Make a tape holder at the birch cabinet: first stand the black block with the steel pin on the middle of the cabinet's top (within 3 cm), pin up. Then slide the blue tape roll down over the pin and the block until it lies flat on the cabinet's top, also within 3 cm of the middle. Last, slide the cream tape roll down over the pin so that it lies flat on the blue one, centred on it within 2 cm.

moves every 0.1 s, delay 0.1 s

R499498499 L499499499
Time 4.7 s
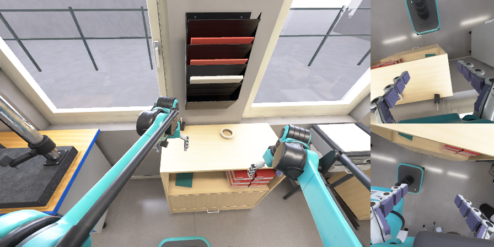C543 R588646328500600500600500506116e540550239 L485635352500600500400500494116e458550251

R499499499
R499502499e501504501 L499503499e500504501
R499507498e501509501 L499507498e500509501
R499513498e500515501 L499513498e500515501
R499517498e500519501 L499517498e500520500
R500522499e501523501 L499522499e500523501
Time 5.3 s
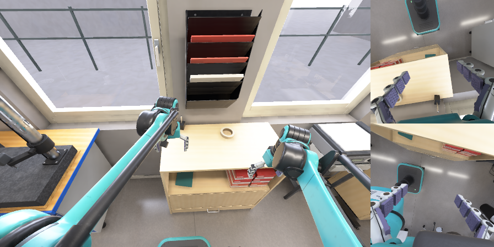C543 R588646328500600500600500506116e540550239 L484635352500600500400500494116e458550251

R500526499e501525502 L500526499e500526502
R500531499e502526503 L500531499e501527503
R499530499e502527503 L500531499e501527502
R499528499e501527502 L499528498e500527501
R499525499e501527501 L499525499e500527501
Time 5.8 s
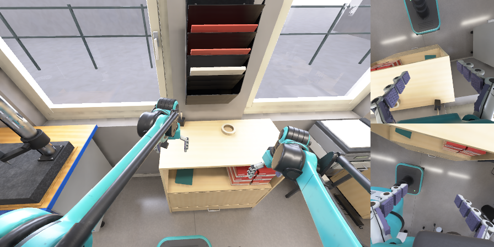C543 R588648328500600500600500506116e540549239 L485636352500600500400500494116e458549251

R499525499e500527501 L499524498e500527501
R499525499e500527501 L499525499e500527501
R499526499e501527501 L499526499e500527501
R499525499e500527501 L499526499e500527501
R499526498e501527501 L499526499e500527501
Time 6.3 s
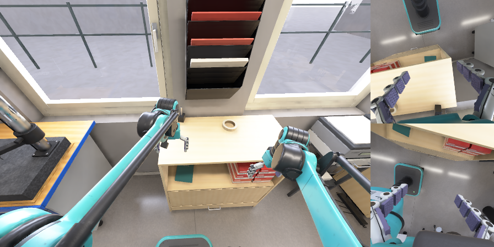C543 R588648328500600500600500506116e541549240 L485636352500600500400500494116e459549251

R499525498e500527501 L499525499e500527501
R500525498e500527500 L499524499e500527501
R500525499e501527501 L499525499e500527501
R500525499e501527501 L500525498e500527501
R499525499e501527501 L500525498e500527500
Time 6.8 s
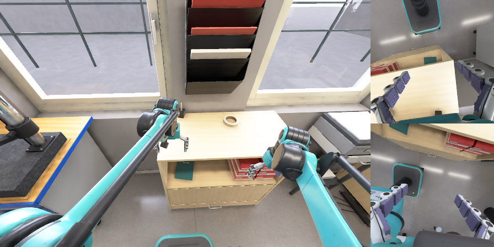C543 R588648328500600500600500506116e541549240 L484636352500600500400500494116e459549251

R499525499e501527501 L500526498e500527501
R499525499e500527501 L499525499e500527501
R499526499e501527501 L499526499e500527501
R499525499e500527501 L499525499e500527501
R499525499e500527501 L499526499e500527501
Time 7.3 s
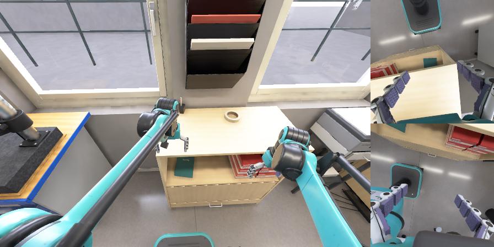C543 R588648328500600500600500506116e541549240 L485636352500600500400500494116e459549251

R500525499e500527501 L499525499e500527501
R500525499e500527501 L499525499e500527501
R500526499e501527501 L499526499e500527501
R499525499e500527500 L500525499e500527501
R499526499e500527501 L500526499e500527501
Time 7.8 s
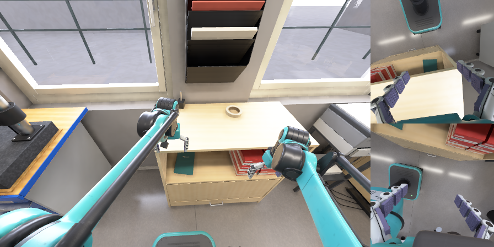C543 R588648328500600500600500506116e541549240 L484636352500600500400500494116e459549251

R499524499e500527500 L500525499e500527501
R499525499e500527500 L499526499e500527501
R499525499e500527500 L499525499e500527501
R499524499e500527500 L499523499e500527500
R500520499e499527499 L499520499e500527499
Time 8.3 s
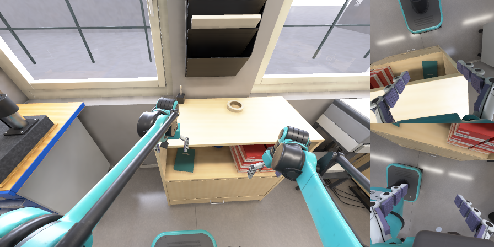C543 R588648328500600500600500506116e541549240 L485636352500600500400500494116e459549251

R500515499e499523498 L499516499e500523499
R500510499e499516499 L499511499e500516500
hold
hold
hold
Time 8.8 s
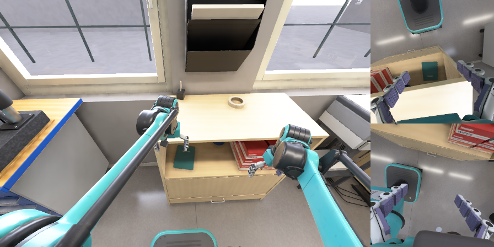C543 R588646328500600500600500506116e540550239 L484634352500600500400500494116e458550251

R499491514504501500500
R499481530507502499500
R499471547511503499500
R499467557513504499500 L500499499
R499467563514504499500
R499468566515504499500
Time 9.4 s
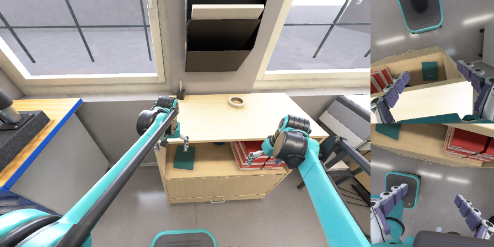C543 R588639341501600509600499503116e542550242 L485635352500600500400500494116e458550251

R499472568515504499500
R498475569516504499500
R498479571516504499500
R498482572516504498500
R498486573516505498500
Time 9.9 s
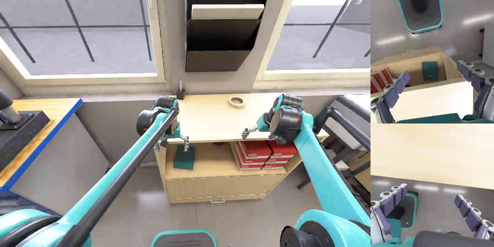C543 R587628369503596529600498497116e547550252 L485635352500600500400500494116e458550251

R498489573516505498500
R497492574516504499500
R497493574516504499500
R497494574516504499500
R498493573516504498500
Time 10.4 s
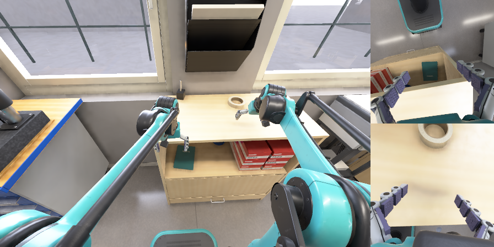C543 R586624400507588548599497490116e551552268 L485635352500600500400500494116e458550251

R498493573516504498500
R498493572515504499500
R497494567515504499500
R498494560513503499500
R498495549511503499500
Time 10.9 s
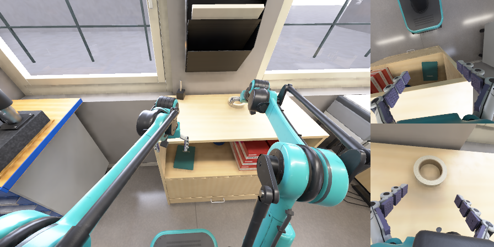C543 R585622430512576564599499483116e554559286 L485635352500600500400500494116e458550250

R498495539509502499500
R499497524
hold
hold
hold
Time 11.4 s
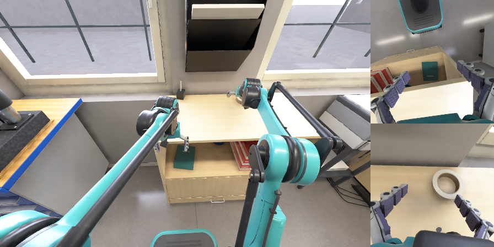C543 R585621445514569571598500480116e555564295 L485635352500600500400500494116e458550250

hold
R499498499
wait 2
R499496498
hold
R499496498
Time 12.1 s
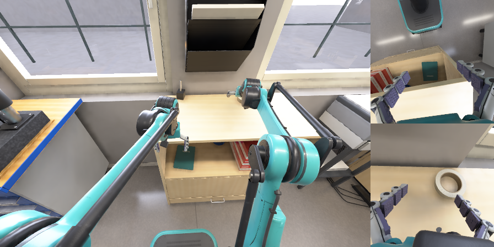C543 R585620445514568571598500481116e555564295 L485635352500600500400500494116e458550250

hold
hold
R512498507501502500500
R526498516501503500500
R538498524500504500500
R542498525500505500500
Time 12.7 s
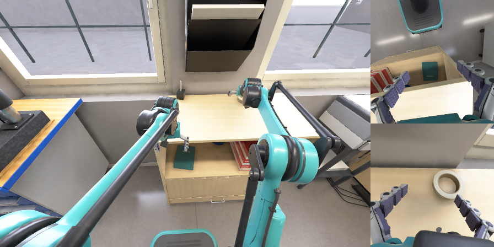C543 R588620448515568572598500479116e556565298 L485635352500600500400500494116e459550251

R537498522
R530497517501504499500
R519497510
hold
R502498501
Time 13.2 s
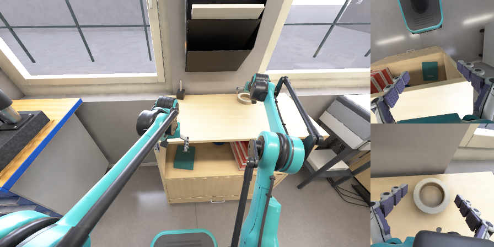C543 R602620456519568570597500474116e561575308 L485635352500600500400500494116e458550250

hold
hold
hold
R500506503
R501514506
R502519509
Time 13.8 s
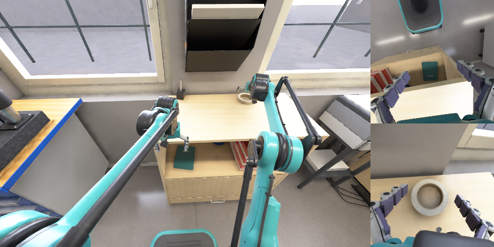C543 R603621457520568571596500473116e562576309 L485635352500600500400500494116e458550250

R502518509
R502515508
R502513507
R501512507
R501510506
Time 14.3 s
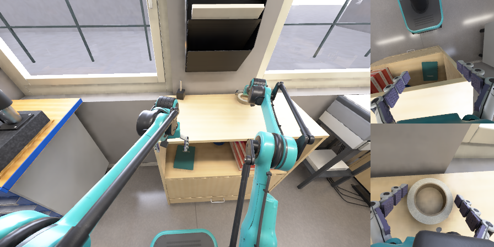C543 R604629461520568571596500473116e563580313 L485635352500600500400500494116e458550250

R500506504
R500502502
hold
hold
hold
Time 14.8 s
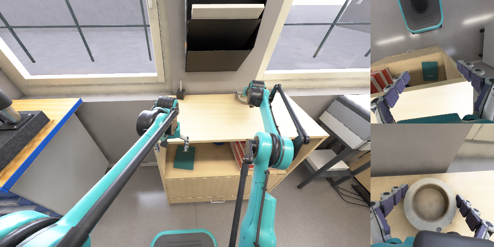C543 R605632463520568571596500473116e564583315 L485635352500600500400500494116e458550250

R499498498500500500460
R499498498500500500460
R499498499500500500460
R499498499500500500490
R499498499500500500490
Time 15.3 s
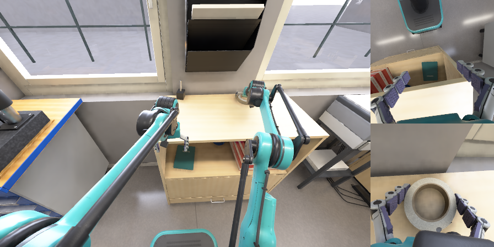C543 R605632463520568571596500473108e564583315 L485635352500600500400500494116e458550250

R499498499500500500490
hold
hold
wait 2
R500488496
R502480490
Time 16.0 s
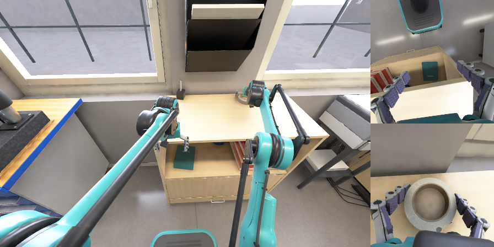C543 R605632463520568571596500473108e564583315 L485635352500600500400500494116e458550250

R507477477500502500500
R512482463500504500500
R517489450500505500500
R519494444500505500500
R519497443500505500500
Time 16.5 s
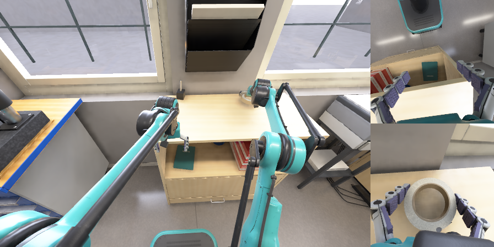C543 R608626453522568570595500470108e563574306 L485635351500600500400500494116e458550250

R518498445499505500500
R515500453499505500500
R512502461499504500500
R508507472
R506511481
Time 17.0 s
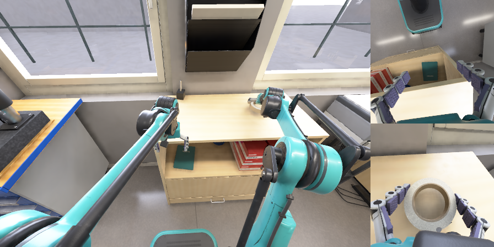C543 R616626433527568569593500464108e562562291 L485635352500600500400500494116e458550251

R503513489500501500500
R501513494
R499508497
hold
hold
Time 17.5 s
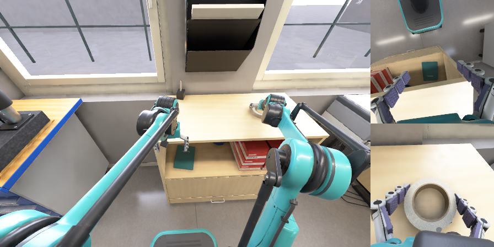C543 R618632428528568568593500462108e562561289 L485635352500600500400500494116e458550250

hold
hold
R499498499
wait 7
R499498499500500500510 L499493515505502499460
R499496498 L499487531511505497460
R496486492 L499480549516507496460
R494475486 L500477558519509495460
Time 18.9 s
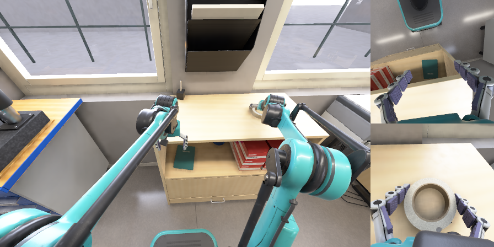C543 R618632427528568568593500462109e561561289 L485633356501600504400501496098e458550251

R491467478 L500474564521509495469
R491465472 L500474566523510494500
R492466464500499500500 L499473567523510494500
R493468455 L499473567524510494500
R493468445500498500500 L499472567524510495500
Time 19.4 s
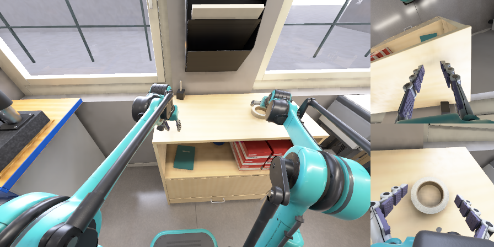C543 R615621419527568568593500463116e558556278 L485624382510595531401507511044e459551257

R493468439500498500500 L500473567524510495500
R493467436500497500500 L500472567523510495500
R493468435500497500500 L500472567523509494500
R493469435500497500500 L499472567523509494500
R492472434500497500500 L499472567524509494500
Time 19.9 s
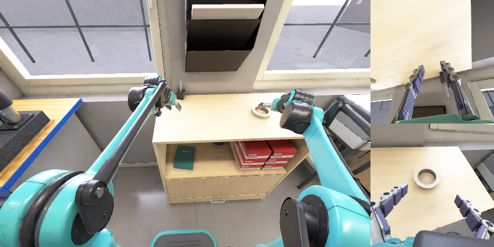C543 R613608395525568569594500466116e549550256 L485613410523580556404508528044e459553268

R490482433500497500500 L499472566524510494500
R488496434500497500500 L499473565523510494500
R487519444500497500500 L499475561521509495500
R486540457500496500500 L499477555519508495500
R486557473 L500480545517506496500
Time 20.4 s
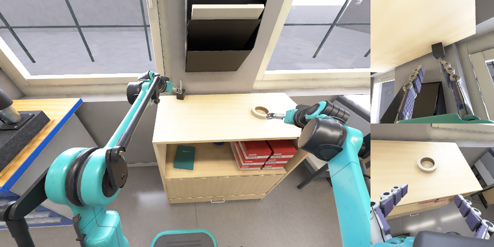C543 R609603368522568570595500470116e536551234 L485603438538557573410505543044e458560284

R487565485499497500500 L500484535514505497500
R487568493499497500500 L499489521
R487568496499497500500
R485568496499497500500 L500497502502500499500
R482564493499497500500
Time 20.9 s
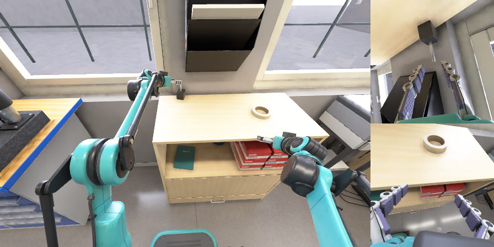C543 R604630361519567571597500475116e535551234 L485597451544543579413500549044e456566294

R476550488499497500500
R471532482499497500500
R472509480499497500500
R477493482
R486488488
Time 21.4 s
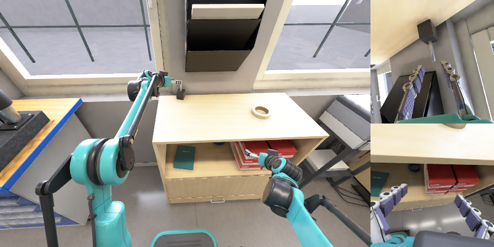C543 R594649356516567572598499479116e539551237 L485597451544542579413500549044e456566293

R493491494
R498496498500499501500
hold
hold
R499498499
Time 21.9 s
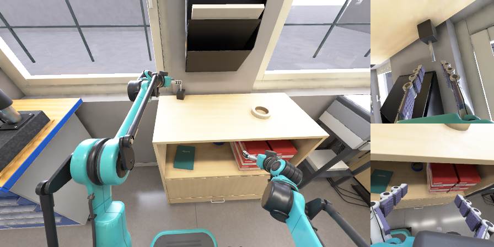C543 R591647354515568572598500480116e535552231 L485597451544542579413500549044e456566294

hold
hold
L499497498
L499496498
hold
hold
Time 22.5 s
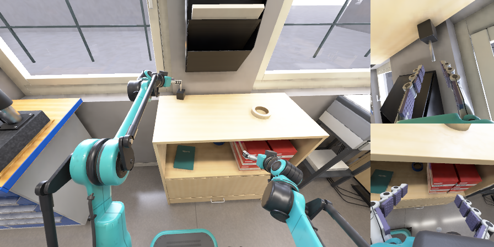C543 R591646354514568572598500480116e535552231 L485597451544542579413500549044e456566294

hold
L505507508
L509516517
L513524525
L514526527
L513524526
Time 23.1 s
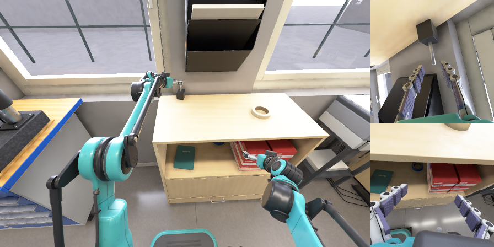C543 R591646354514568572598500480116e535552231 L487601456545542579413500549044e457569298

L513522524
L511519520
L509515516
L505508509
hold
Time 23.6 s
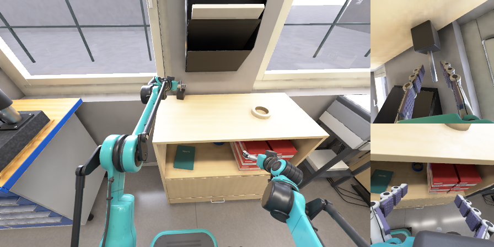C543 R591646354514568572598500480116e535552231 L492611466545542579413500549044e459579308

hold
hold
L499499499500500500460
L499499499500500500460
L499498499500500500460
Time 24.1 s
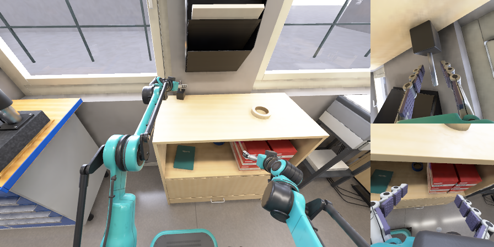C543 R591646354514568572598500480116e535552231 L493612467544542579413500549044e460580310

L499498499500500500462
hold
hold
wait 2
L503492491
L508485483
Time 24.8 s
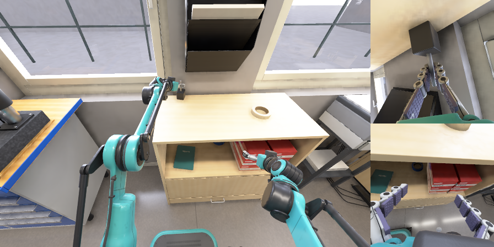C543 R591646354514568572598500480116e535552231 L493612467544542579413500549010e460580310

L519481473500498500500
L530479468501495500500
L543483466500492500500
L552489468500490499500
L558492468500488499500
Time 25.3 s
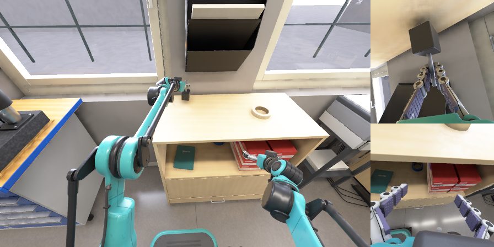C543 R591646353515568572598500480116e535552231 L503607457539543581410499544010e463571300

L561494469501488499500
L562494468501488499500
L562495468500488499500
L562495468500488499500
L561495468500488499500
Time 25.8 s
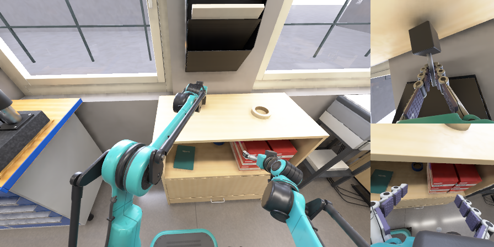C543 R591647354515568572598500480116e535552231 L528607445524543587404500527010e474566290

L561494469501488499500
L561495469501488499500
L560495469501488499500
L558496469500489499500
L553497472500490499500
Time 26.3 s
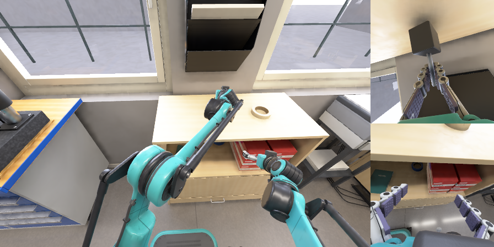C543 R591647354515568572598500480116e535552231 L554607433508542590400500509010e486568288

L546498475500491499500
L535503480501493499500
L526508485501495500500
L515512490501497500500
L507512494
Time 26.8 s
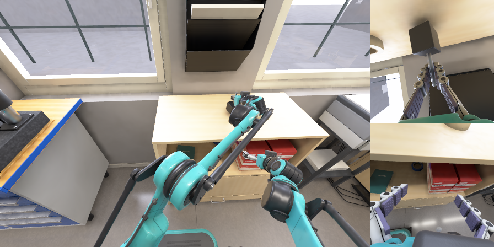C543 R590647354515568572598500480116e534552231 L571609425498542591400500498010e498575288

L501507497
L499502498
hold
hold
L499496498
hold
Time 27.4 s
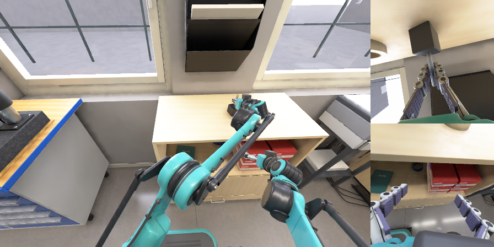C543 R590647354514568572598500480116e535552231 L572612425498542591400500497010e500577289

hold
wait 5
L499496498500500500540
L499498498500500500540
L499498498500500500540
L499498498500500500540
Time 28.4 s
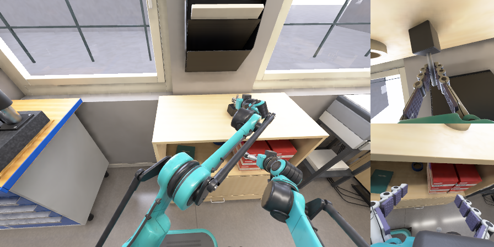C543 R590647354514568572598500480116e534552231 L572612424497542591400500497020e500577289

L499499499500500500540
L499499500500500500532
hold
hold
hold
L499497488
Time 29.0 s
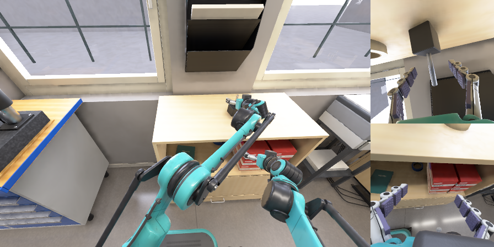C543 R590647354514568572598500480116e535552231 L572612425497542591400500497085e500577289

L499495472500500499500
L497494457499500498500
L494495450497499496500
L492497457494497492500
L491499470490496487500
